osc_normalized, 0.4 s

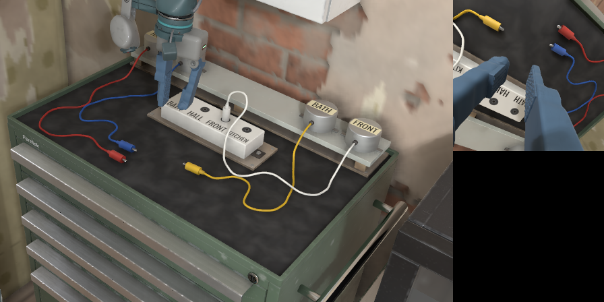R 646 67 115, -10 2 -100, -30 95 5, 28. Base. Camera -123 -586 753, 67 44 -60, 60 -80 8

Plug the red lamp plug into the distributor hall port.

[-0.207, 0.125, -0.082, -0.259, 0.406, 0.572, 0.32, 0.000, 0.000, 0.000]
